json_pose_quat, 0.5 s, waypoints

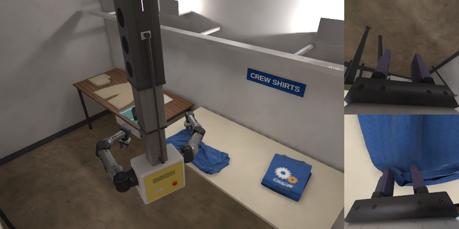R 599 -600 19, 0 0 -100, 0 100 0, 36. L 657 52 66, 18 16 -97, 70 67 24, 44. Base. Camera -1106 402 1529, 75 -36 -55, -47 -88 -7
{"right": {"position": [0.599, -0.600, 0.019], "rotation": [0.002, 0.000, -1.000, 0.000], "gripper": 0.036}, "left": {"position": [0.657, 0.052, 0.066], "rotation": [0.049, 0.389, 0.913, 0.110], "gripper": 0.044}, "base": [0.000, 0.000, 0.000]}

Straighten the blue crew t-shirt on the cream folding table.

{"right": {"position": [0.599, -0.610, 0.019], "rotation": [0.001, 0.000, -1.000, 0.000], "gripper": 0.018}, "left": {"rotation": [0.048, 0.391, 0.912, 0.110]}}
